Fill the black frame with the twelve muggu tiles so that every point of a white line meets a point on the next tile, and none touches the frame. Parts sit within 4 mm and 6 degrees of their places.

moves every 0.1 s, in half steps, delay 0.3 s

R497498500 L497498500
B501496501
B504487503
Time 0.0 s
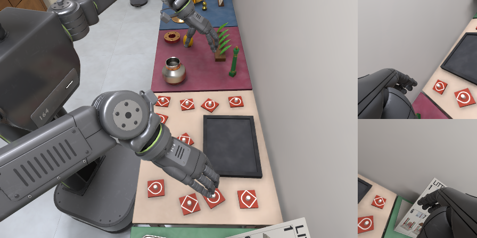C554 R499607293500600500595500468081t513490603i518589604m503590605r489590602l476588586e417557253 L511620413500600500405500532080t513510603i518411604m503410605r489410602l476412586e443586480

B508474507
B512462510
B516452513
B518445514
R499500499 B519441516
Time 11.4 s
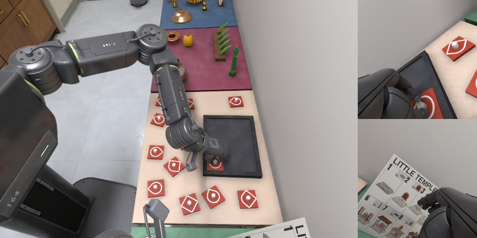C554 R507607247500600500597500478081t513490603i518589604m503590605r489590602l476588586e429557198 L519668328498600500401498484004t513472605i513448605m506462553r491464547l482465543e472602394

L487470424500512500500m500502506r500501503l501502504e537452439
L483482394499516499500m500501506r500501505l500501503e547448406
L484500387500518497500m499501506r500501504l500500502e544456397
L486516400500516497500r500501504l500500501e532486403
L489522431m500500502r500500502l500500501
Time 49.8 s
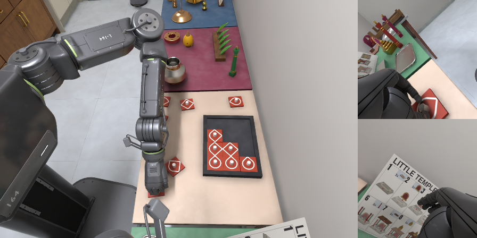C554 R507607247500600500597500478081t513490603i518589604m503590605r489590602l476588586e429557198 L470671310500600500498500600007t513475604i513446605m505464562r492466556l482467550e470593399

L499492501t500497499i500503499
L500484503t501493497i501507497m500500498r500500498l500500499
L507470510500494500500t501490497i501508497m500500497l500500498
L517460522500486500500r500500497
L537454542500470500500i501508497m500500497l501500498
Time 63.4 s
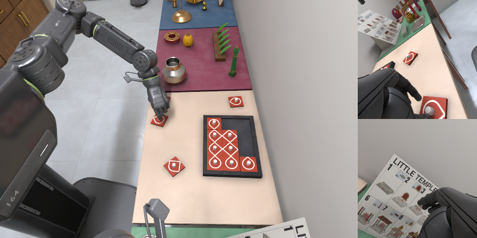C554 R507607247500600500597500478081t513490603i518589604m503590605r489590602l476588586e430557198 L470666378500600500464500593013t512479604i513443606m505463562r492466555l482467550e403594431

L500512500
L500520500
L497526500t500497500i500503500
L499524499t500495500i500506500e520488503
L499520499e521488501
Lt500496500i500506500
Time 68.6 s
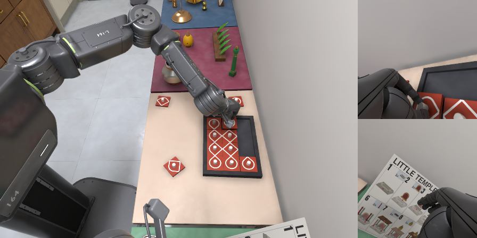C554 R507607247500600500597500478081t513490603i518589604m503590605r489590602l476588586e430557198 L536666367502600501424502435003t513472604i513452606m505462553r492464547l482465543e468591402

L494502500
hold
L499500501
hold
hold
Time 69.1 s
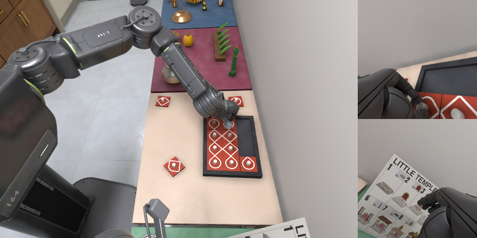C554 R507607247500600500597500478081t513490603i518589604m503590605r489590602l476588586e430557198 L535668367502600501424502435002t513472604i513452606m505462553r492464547l482465543e468592402

hold
L499498499t501493498i501507497
L499496499t500498499i500502499
Lt500501500i500499500
L497494500t500501500i500499500
L497488500t500502500i500498500
L496478501t500502500i499498500
L486468506500502500500t500505500i499493500m500500501r500500501l500500501
L471464513500506500500t500505500i499492500m500501505r500501504l501502502
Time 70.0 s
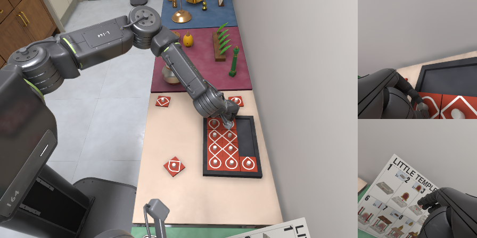C554 R507607247500600500597500478081t513490603i518589604m503590605r489590602l476588586e430557198 L535668367502600501424502435005t512474604i513451606m505462553r492464547l482465543e468592402

L442468531501512501500t500503500i500494500m500501504r500501503l500502504
L417476545501520501500m500501506r500501505l500501503e430486572
L393488558501524501500m500499503l500500502e402492586
L384494563499528501500m500499503r500501504l501500501
L378498566499530501500m500500502r500500502l500500501
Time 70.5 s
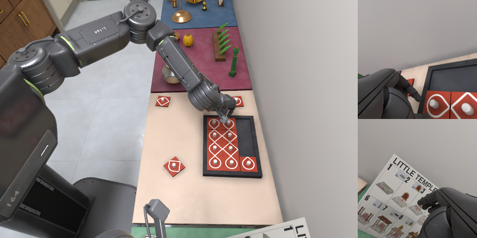C554 R507607247500600500597500478081t513490603i518589604m503590605r489590602l476588586e430557198 L532663369502600501423502437013t512479604i512444606m505463556r492465550l482467544e463590407

L375498568500530503500r500500502l500500501
L374498567500530503500i500501499l500500501
L374500567500528503500m500500501l500500501
L378500566500528503500l500500501e318510524
L382504564500528503500m500500501l500500501e322502506
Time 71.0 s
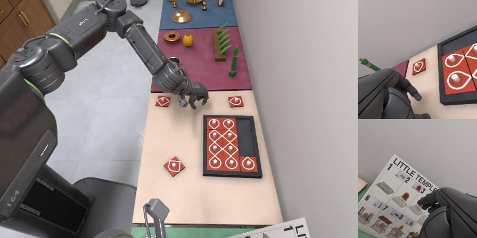C554 R507607247500600500597500478081t513490603i518589604m503590605r489590602l476588586e430557198 L506660383502600501411502455014t512479604i513442606m505463561r492466555l482467548e436590426

L400512554499524501500l501500502
L419522544499520501500
L448526528
L469524515500506500500
L486514506500502500500
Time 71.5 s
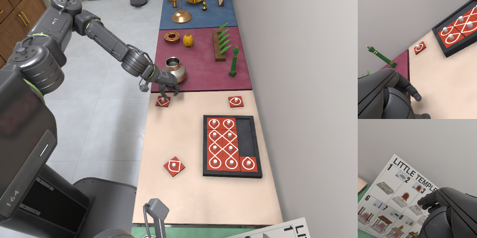C554 R507607247500600500597500478081t513490603i518589604m503590605r489590602l476588586e430557198 L480661398500600500403500475013t512479604i513443605m506463562r492466556l482467549e397591431

hold
L497500500
hold
hold
L500506500
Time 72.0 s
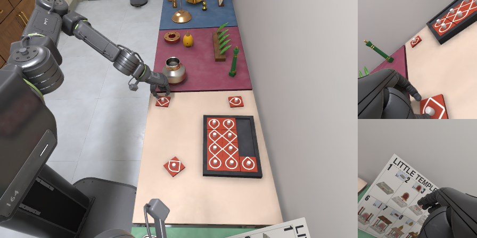C554 R507607247500600500597500478081t513490603i518589604m503590605r489590602l476588586e430557198 L473666402500600500402500481013t512479604i513443605m506463562r492466556l483467550e389590429

L500512500
L500520500
L499524499t500497500i499501500
L499524499t500495500i499503500
L499520499i500503500
Lt500496500i500504500
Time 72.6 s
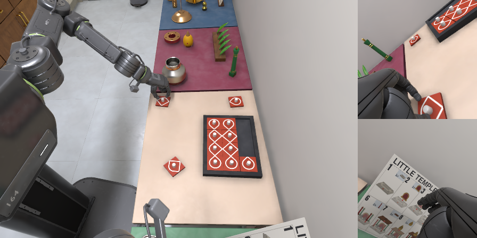C554 R507607247500600500597500478081t513490603i518589604m503590605r489590602l476588586e430557198 L473668402500600500402500481013t512479604i513443605m506463562r492466556l483467550e390590430

Lt500496500i500504500
Lt500496500i500504500
Lt500495500i500504500
L499492499t500495500i500504500
L500482497501502501500t500498499i500502499
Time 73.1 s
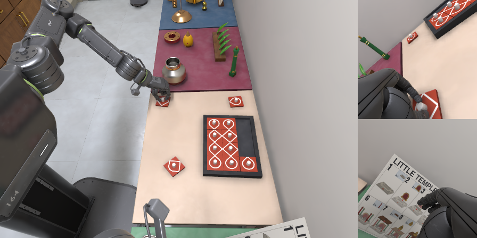C554 R507607247500600500597500478081t513490603i518589604m503590605r489590602l476588586e430557198 L473672402500600500402500481005t512473605i513448605m506463562r492466556l483467550e392592430

L511468489501508501500t501494498i501506498m500500499r500500498l500500499
L526460476500516500500t501492497i501509497m500500497l500500498
L554454452500532500500i501508497r500500497e554494508
L580456429500546500500t501491497m500500497l501500498
L602462412500558500500m500500497r500500498l501500498
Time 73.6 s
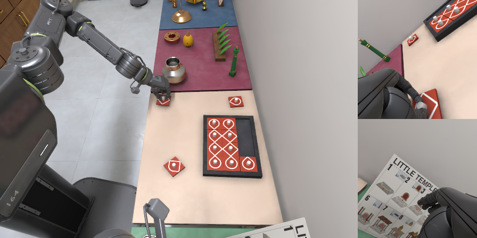C554 R507607247500600500597500478081t513490603i518589604m503590605r489590602l476588586e430557198 L474668401499600500401499483002t513471604i513450605m506463561r492466555l482467550e392590430

L613472401499564499500i501508498r500500498
L620484396499568499500m500500497r500500498l500500498
L620492393499570499500
L620496393499570499500m500500498r500500498l500500498
L621496395499570499500m500500498r500500498
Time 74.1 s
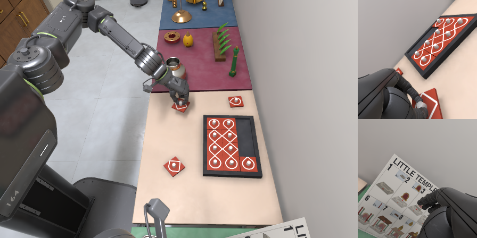C554 R507607247500600500597500478081t513490603i518589604m503590605r489590602l476588586e430557198 L494661384499600501402499522001t513470604i513450605m506463557r492466552l483467547e412589431

L621498395499570499500e652506421
L623498396500568497500e646510404
L621498398500568497500m500500499r499499499l500499499
L616502401500566497500
L598512414499558499500
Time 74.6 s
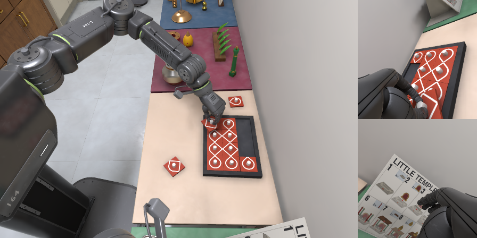C554 R507607247500600500597500478081t513490603i518589604m503590605r489590602l476588586e430557198 L518661363498600500424498565001t513470604i513450605m506463554r492467549l483467545e446592421

L577522429499544499500
L547528457500528497500t500492498r500499499l500499499
L525526477500516497500
L508516494
L501508499
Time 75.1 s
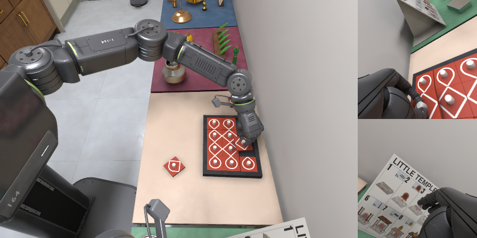C554 R507607247500600500597500478081t513490603i518589604m503590605r489590602l476588586e430557198 L544663342498600500464500593001t513470604i513450605m506463553r491466548l482466544e472599395

hold
hold
hold
hold
hold
hold
